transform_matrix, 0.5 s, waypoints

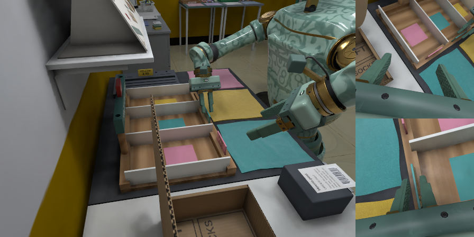R 535 86 75, 3 58 -82, 100 -5 -1, 19. L 533 405 234, 47 -52 -71, -74 -67 1, 83. Base. Camera 800 751 522, -18 -80 -57, -97 23 -1
right matrix: 0.048 0.998 0.027 0.535 0.816 -0.055 0.576 0.086 0.576 -0.006 -0.817 0.075; gripper: 0.019
left matrix: 0.482 -0.740 0.468 0.533 -0.524 -0.672 -0.523 0.405 0.702 0.007 -0.712 0.234; gripper: 0.083
base: 0.000 0.000 0.000

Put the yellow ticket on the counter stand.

right matrix: 0.051 0.998 0.027 0.538 0.814 -0.057 0.578 0.063 0.578 -0.008 -0.816 0.107
left matrix: 0.483 -0.740 0.468 0.533 -0.524 -0.672 -0.523 0.404 0.702 0.007 -0.712 0.234
base: 0.000 0.000 -0.001
